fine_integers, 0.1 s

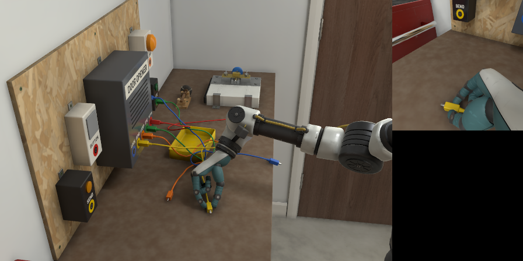R 505 -357 15, -17 58 -80, 96 28 0, 2, tips 16 35 123, 16 59 124, 6 44 66, -10 41 59, -21 41 53. Base. Camera 371 474 700, 17 -86 -49, -98 -18 -2
50494,-35665,1457,-15483,-20606,-5175,189,1573,3475,12344,1600,5903,12422,628,4425,6614,-1006,4143,5896,-2146,4073,5310,0,0,0

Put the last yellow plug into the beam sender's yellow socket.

50784,-35443,3316,-15484,-20617,-5187,10,1576,3961,12201,1647,5452,12277,625,4422,6405,-1043,4227,5701,-2130,4120,5190,-2,8,0
